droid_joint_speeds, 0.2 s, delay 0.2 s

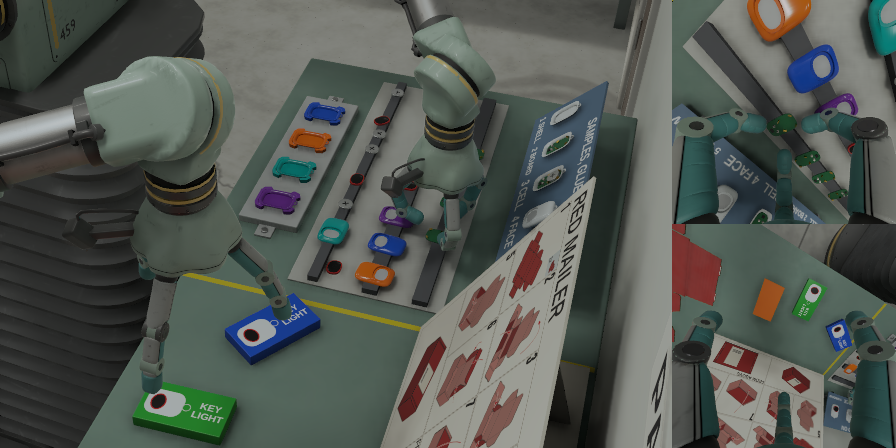R joints 114 63 -99 96 -123 127 78, 464 -411 220, 0 0 -100, 0 100 0, 142, tips 0 -82 147, 71 41 147, -71 41 147. L joints 92 6 -110 63 -104 87 -151, 589 20 17, 0 0 -100, -100 1 0, 43, tips 0 29 133, 26 -14 133, -26 -15 133. Torso joints 292. Camera 821 -1009 946, -26 70 -66, 93 36 2

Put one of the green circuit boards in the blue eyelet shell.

[0.00, 0.00, 0.00, 0.00, 0.00, 0.00, 0.00, 0.00, 0.000, 0.000, 0.000, 0.000, 0.000, 0.000, 0.000, 0.000, 0.000, -0.04, -0.01, -0.01, -0.02, -0.01, -0.03, 0.01, 0.74, 0.000, 0.000, 0.000, 0.000, 0.000, 0.000, 0.000, 0.000, 0.000, 0.000]
